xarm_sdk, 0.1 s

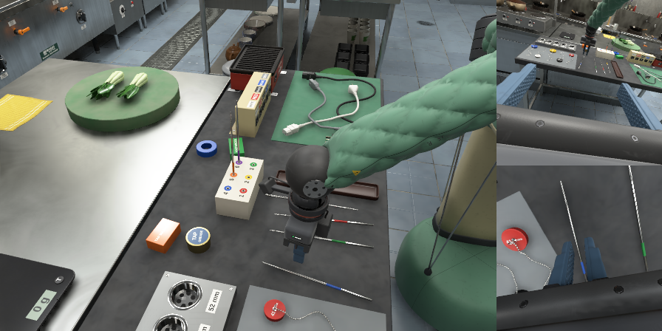R 678 -655 65, -1 -2 -100, -99 15 1, 16. L 750 102 323, 2 -99 -11, -100 -2 -1, 110. Camera 1166 -630 677, -75 -20 -63, -25 97 -1
right.set_servo_cartesian([678.4, -655.3, 65.5, 179.6, -1.2, -98.6])
right.set_gripper_position(124)
left.set_servo_cartesian([750.0, 102.2, 322.8, -172.8, -83.4, -96.2])
left.set_gripper_position(850)

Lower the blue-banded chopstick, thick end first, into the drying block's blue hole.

right.set_servo_cartesian([680.5, -654.3, 56.3, 179.7, -0.1, -99.3])
left.set_servo_cartesian([750.1, 102.8, 322.2, -172.2, -83.4, -96.7])
